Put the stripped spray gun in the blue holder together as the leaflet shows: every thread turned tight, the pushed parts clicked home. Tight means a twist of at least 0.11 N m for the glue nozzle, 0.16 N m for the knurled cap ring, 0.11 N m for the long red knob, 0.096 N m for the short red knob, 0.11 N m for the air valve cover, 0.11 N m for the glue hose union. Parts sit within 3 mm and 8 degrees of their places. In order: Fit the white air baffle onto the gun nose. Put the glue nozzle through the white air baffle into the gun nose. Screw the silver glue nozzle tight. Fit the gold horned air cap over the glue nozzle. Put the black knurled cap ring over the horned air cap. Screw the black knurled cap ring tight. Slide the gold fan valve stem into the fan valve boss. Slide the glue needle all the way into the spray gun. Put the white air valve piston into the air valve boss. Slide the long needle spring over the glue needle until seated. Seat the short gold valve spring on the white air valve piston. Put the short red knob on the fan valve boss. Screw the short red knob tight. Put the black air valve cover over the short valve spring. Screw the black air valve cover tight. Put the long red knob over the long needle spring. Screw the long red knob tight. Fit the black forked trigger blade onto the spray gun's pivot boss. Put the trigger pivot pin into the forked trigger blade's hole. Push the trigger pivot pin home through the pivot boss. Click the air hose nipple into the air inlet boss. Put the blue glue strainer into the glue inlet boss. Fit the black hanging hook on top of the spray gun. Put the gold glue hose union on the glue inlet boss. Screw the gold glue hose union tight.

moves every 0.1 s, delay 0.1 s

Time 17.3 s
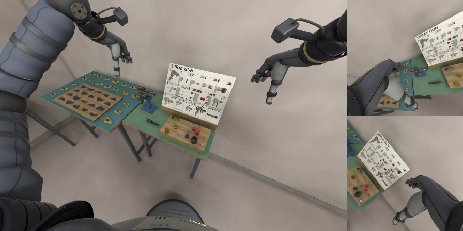C547 R571554328500600500513500599096t515488623i521606624m504606625r487607622l472604602e629541264 L449553366500600500487500401096t515512623i521394624m504394625r487393622l472396602e389548304

hold
B500500502
B500500509
B500500518
B500500528
L497500500 B500500536
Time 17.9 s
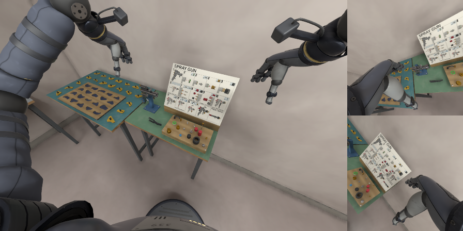C547 R571554328500600500513500599096t515488623i521606624m504606625r487607622l472604602e629541262 L449553366500600500487500401096t515512623i521394624m504394625r487393622l472396602e390548305

R498500500 B500500544
R498500500 B500500550
L499500499 B500500557
B500500563
R499499500 B500500569
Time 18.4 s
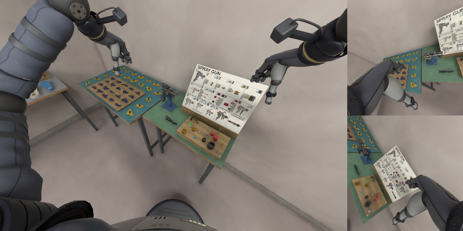C547 R570554328500600500513500599096t515488623i521606624m504606625r487607622l472604602e629541261 L449553366500600500487500401096t515512623i521394624m504394625r487393622l472396602e391548307

B500500573
B500500577
B500500579
B500500581
B500500581
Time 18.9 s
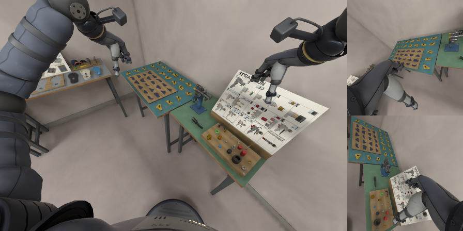C547 R570554328500600500513500599096t515488623i521606624m504606625r487607622l472604602e630541260 L449553366500600500487500401096t515512623i521394624m504394625r487393622l472396602e392548307

B500500581
R500500500 B500500579
B500500577
B500500574
B500500569
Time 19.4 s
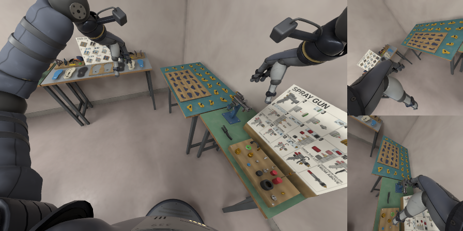C547 R570554328500600500513500599096t515488623i521606624m504606625r487607622l472604602e629541264 L449553366500600500487500401096t515512623i521394624m504394625r487393622l472396602e389548304

B500500564
B500500558
B500500551
R501500499 B500500543
B500500536
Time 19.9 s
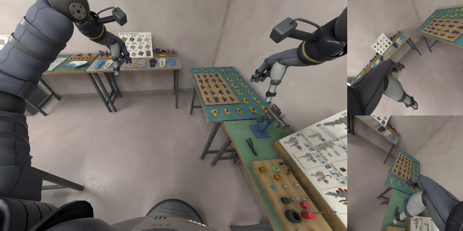C547 R570554328500600500513500599096t515488623i521606624m504606625r487607622l472604602e629541264 L449553366500600500487500401096t515512623i521394624m504394625r487393622l472396602e389548304

L502500500 B500500528
R501500499 B500500519
B500500509
R502500499 L502499500 B503500502
B511500500
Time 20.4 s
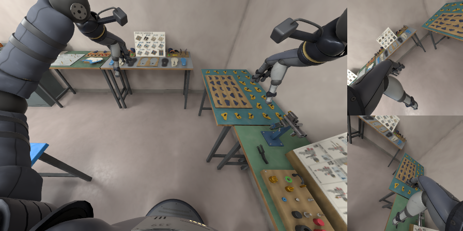C547 R571554328500600500513500599096t515488623i521606624m504606625r487607622l472604602e629541264 L449553366500600500487500401096t515512623i521394624m504394625r487393622l472396602e389548304

L501500501 B522500499
B533500499
B543500499
B551500500
B558500500
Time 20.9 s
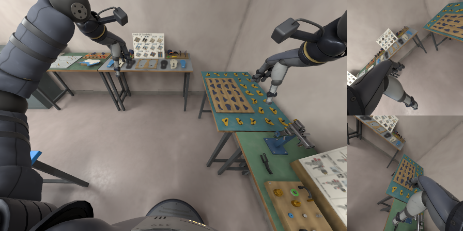C547 R571554328500600500513500599096t515488623i521606624m504606625r487607622l472604602e629541264 L449553366500600500487500401096t515512623i521394624m504394625r487393622l472396602e389548304

B563500500
B565500500
B565500500
B563500499
B559500499
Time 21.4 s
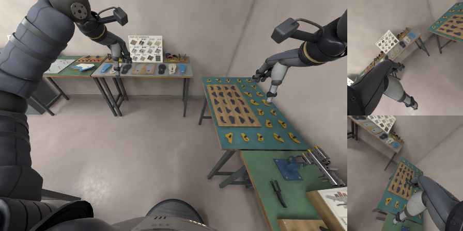C547 R571554328500600500513500599096t515488623i521606624m504606625r487607622l472604602e628541260 L449553366500600500487500401096t515512623i521394624m504394625r487393622l472396602e389548300

B553500500
B545500500
B535500500
B524500500
B513500500
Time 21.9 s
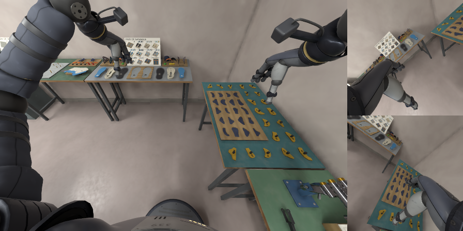C547 R571554328500600500513501599096t515488623i521606624m504606625r487607622l472604602e628541261 L449553366500600500487500401096t515512623i521394624m504394625r487393622l472396602e389548302

B504500498
B500500494
B499500487
B500500479
L502501502 B500500471
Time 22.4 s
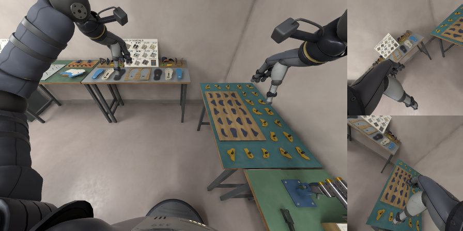C547 R571554328500600500513500599096t515488623i521606624m504606625r487607622l472604602e629541265 L449553366500600500487500401096t515512623i521394624m504394625r487393622l472396602e389548304

R502501501 B500500465
B500500459
R501499498 B500500453
B500500447
L501500500 B500500442
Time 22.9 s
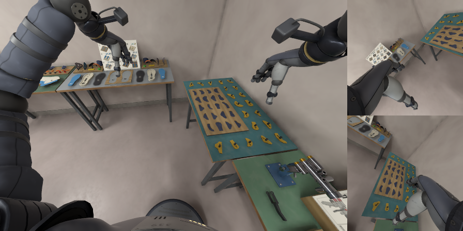C547 R571554328500600500513500599096t515488623i521606624m504606625r487607622l472604602e629541264 L449553366500600500487500401096t515512623i521394624m504394625r487393622l472396602e390548304

B500500437
B500500433
B500500429
R501500498 L501499499 B500500425
B500500422
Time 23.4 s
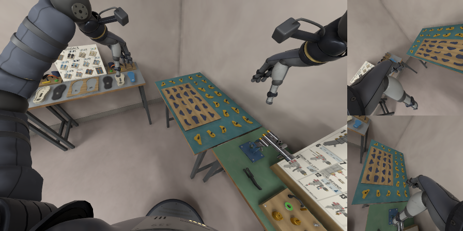C547 R571554328500600500513500599096t515488623i521606624m504606625r487607622l472604602e627541267 L450553366500600500487500401096t515512623i521394624m504394625r487393622l472396602e387548301

B500500420
B500500418
B500500417
B500500416
B500500417
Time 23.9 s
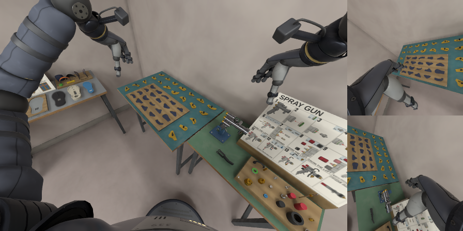C547 R571554328500600500513500599096t515488623i521606624m504606625r487607622l472604602e629541263 L450553366500600500487500401096t515512623i521394624m504394625r487393622l472396602e390548304

B500500417
B500500419
B500500420
B500500423
B500500426
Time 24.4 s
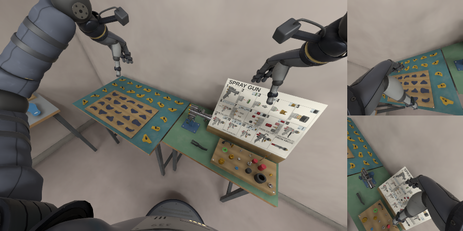C547 R571554328500600500513500599096t515488623i521606624m504606625r487607622l472604602e629541263 L450553366500600500487500401096t515512623i521394624m504394625r487393622l472396602e390548304

B500500431
R499499500 B500500435
L499500500 B500500439
B500500444
B500500450
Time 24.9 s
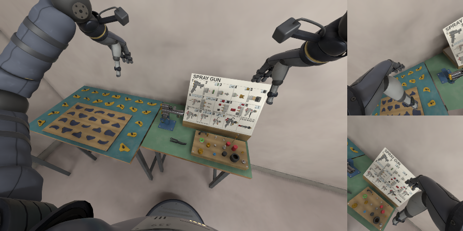C547 R571554328500600500513500599096t515488623i521606624m504606625r487607622l472604602e628541266 L450553366500600500487500401096t515512623i521394624m504394625r487393622l472396602e388548302

L499500499 B500500456
R499500500 B500500462
B500500468
B500500475
R499500500 L498500500 B500500482
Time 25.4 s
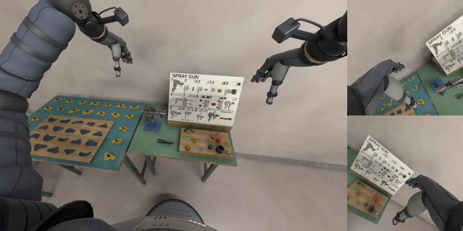C547 R571554328500600500513500599096t515488623i521606624m504606625r487607622l472604602e628541265 L450553366500600500487500401096t515512623i521394624m504394625r487393622l472396602e389548303

B500500490
hold
hold
hold
hold
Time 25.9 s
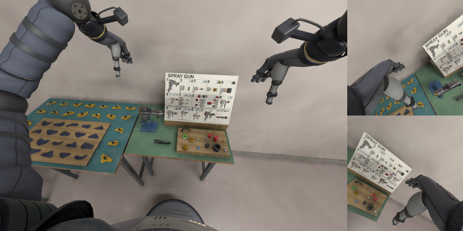C547 R571554328500600500513500599096t515488623i521606624m504606625r487607622l472604602e629541264 L449553366500600500487500401096t515512623i521394624m504394625r487393622l472396602e389548304

R500500500
hold
hold
R500501500 L500501500
R500505500e500506500 L500505500e500506500
R500513500e500514500 L500513500e500514500
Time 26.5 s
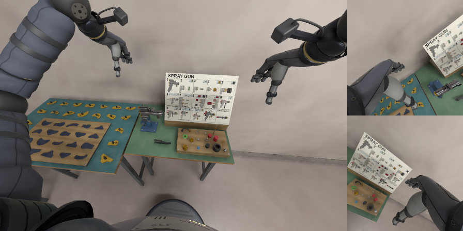C547 R571554328500600500513500599096t515488623i521606624m504606625r487607622l472604602e629541264 L449553366500600500487500401096t515512623i521394624m504394625r487393622l472396602e389548304

R500521500e500521500 L500521500e500521500
R500525500e500524500 L500525500e499524499
R500526500e501524499 L500526500e499524499
R500523500e501522499 L500523500e499522499
R500518499e500519500 L500518500e501520500
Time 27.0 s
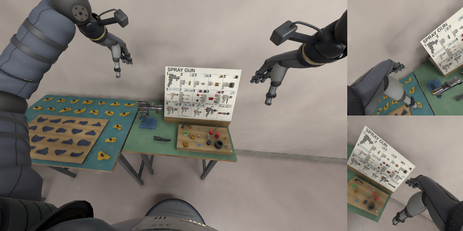C547 R571555328500600500513500599096t515488623i521606624m504606625r487607622l472604602e629541263 L449554366500600500487500401096t515512623i521394624m504394625r487393622l472396602e389549304

R500510499e499514501 L500510500e502514501
hold
L500500499
hold
hold
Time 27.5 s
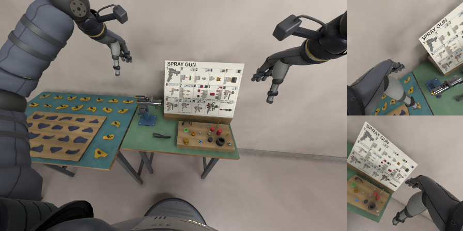C547 R571553328500600500513500599096t515488623i521606624m504606625r487607622l472604602e629540264 L449552366500600500487500401096t515512623i521394624m504394625r487393622l472396602e389547304

hold
Lm500501500
Li498500500m500515500r500508501l500501501
Li496500500m500547485r500538496l502520507
R500500500 Li495500500m501555465r502563471l505552498
Lm502541453r502553450l507562471
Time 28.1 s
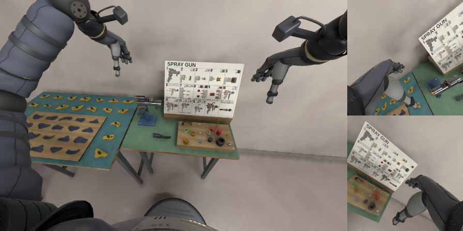C547 R571553328500600500513500599096t515488623i521606624m504606625r487607622l472604602e629540264 L449553366500600500487500401092t515512623i519394624m504415624r487407623l472401605e389548304

Li498500500m502517465r502526452l505541452
Lm501505483r501505473l502514462
Ll500500483
hold
Rm500499500 Lm500500499r500499499l500499498
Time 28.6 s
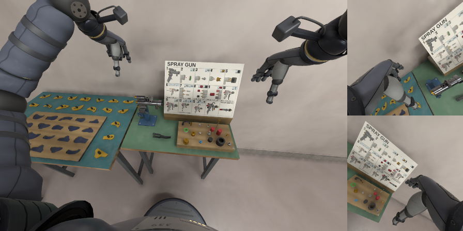C547 R571553328500600500513500599096t515488623i521606624m504606625r487607622l472604602e629540264 L449553366500600500487500401072t515512623i515395624m506457575r490461567l478462561e389548304

Ri498500500m500485500r500492501l500499501 Lr500499499l501499499
Ri496500500m500453485r500462496l502480507 Ll501499499
Ri495500500m501445465r502437471l505448498
Rm502459453r502447450l507438471
Ri498500500m502483464r502474452l505459452
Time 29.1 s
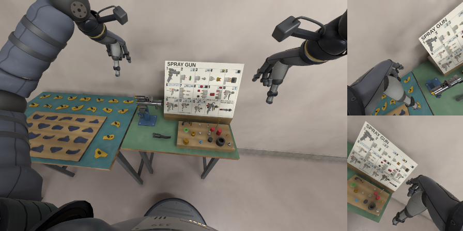C547 R571553328500600500513500599074t515488623i516605624m505549592r489544594l477552599e629540264 L449553366500600500487500401072t515512623i515394624m506456574r490460566l479461560e389548304

Rm501495483r501496473l502486462
Rl500500483
Rm500499499
R497505501497505501500t500508501i500492501r500500499l501501498 L504504498501502504500t500492501i500508501
R492514504491514503500t500512501i500489501r500500499 L512511496503505510500t500488501i500511501
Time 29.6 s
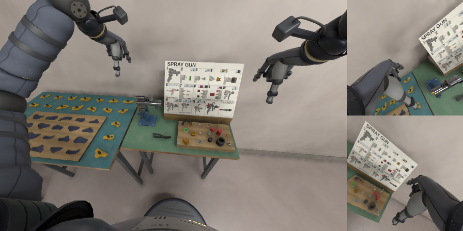C547 R571554328500600499514501599071t515488623i515605624m506543575r490540567l478538561e629540264 L449553366499600500487500401071t515512623i515395624m506456574r490460566l479461560e389548304

R489521506488521505500t500513501i500487501e487495522 L517517494504507515500t500488501i500513501
R488523506488524507500t500511497i499487491l500500499e488490517 L519520494505509517500t500490497i500513491
R489523504489524508500t500511491i500486486e491489511 L516519493505511518500t500489491i500514485
R489524502491524508500t501513483i501488484e492494510 L512517491505512518500t501486483i501512483
R489524502493525508500i501490490 L509515491505512518500i501510490
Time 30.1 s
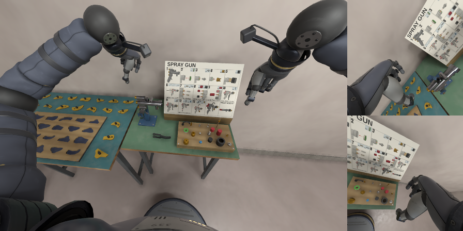C547 R564566330483597482550524583038t516509619i515581614m506543575r490540566l479539560e623537272 L457562363471595511470502405039t516492619i516419614m506456574r490460566l479461560e394548308

R489525502494525509500t500509491i500497496 L508514493505512518500t500489491i501510497
R489525503495525509500t499504497i500497499 L506510495504509513500t499496498i500501499
R488524503496525508500t500504499 L503505498502505506500t500490497i501507497m500500498r500500498l500500498
R487522502497526508500t500501499i500497499m500500499 Lt500497499i500502500m500501500r500501500l500501500
R486521501499526508500t501506499i501493498m500500497r500500498l500501498 Lt501498499m500500501r500500501
